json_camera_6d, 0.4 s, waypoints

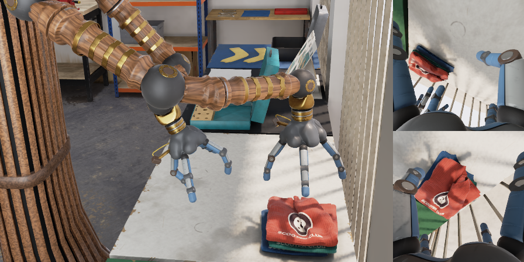R 320 130 1560, 10 93 35, 98 -4 -18, 195, tips 0 -109 179, 146 0 158, 0 110 179, -144 0 159. L 34 143 1632, 50 82 28, -83 36 43, 119, tips 0 69 179, 146 0 157, 0 -70 178, -146 0 158. Base. Camera 911, -3 -92 -39
{"right": {"position": [0.320, 0.130, 1.560], "rotation": [0.158, -0.360, 0.920, 0.982, -0.038, -0.183], "gripper": 0.195, "thumb": [0.000, -0.109, 0.179], "index": [0.146, 0.000, 0.158], "middle": [0.000, 0.110, 0.179], "ring": [-0.144, 0.000, 0.159]}, "left": {"position": [0.034, 0.143, 1.632], "rotation": [-0.251, 0.445, -0.860, -0.829, 0.359, 0.428], "gripper": 0.119, "thumb": [0.000, 0.069, 0.179], "index": [0.146, 0.000, 0.157], "middle": [0.000, -0.070, 0.178], "ring": [-0.146, 0.000, 0.158]}, "base": [0.000, 0.000, 0.000]}

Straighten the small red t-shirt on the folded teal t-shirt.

{"right": {"position": [0.330, 0.137, 1.561], "rotation": [0.149, -0.361, 0.921, 0.984, -0.040, -0.175], "gripper": 0.175, "thumb": [0.000, -0.096, 0.179], "index": [0.146, 0.000, 0.158], "middle": [0.000, 0.096, 0.179], "ring": [-0.146, 0.000, 0.158]}, "left": {"position": [0.034, 0.143, 1.632], "rotation": [-0.251, 0.445, -0.860, -0.829, 0.359, 0.428], "gripper": 0.120, "thumb": [0.000, 0.070, 0.179], "index": [0.146, 0.000, 0.157], "middle": [0.000, -0.070, 0.178], "ring": [-0.146, 0.000, 0.158]}, "base": [0.000, 0.000, 0.000]}
